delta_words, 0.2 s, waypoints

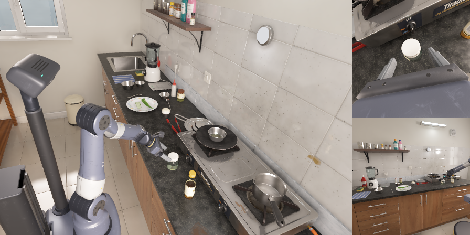R 9 823 949, 68 71 20, 28 0 -96, 88. Base. Camera 931, 4 53 85, 100 -8 0

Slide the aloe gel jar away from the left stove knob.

R right 15 down 30 away 3 tipaway 0 B500500500
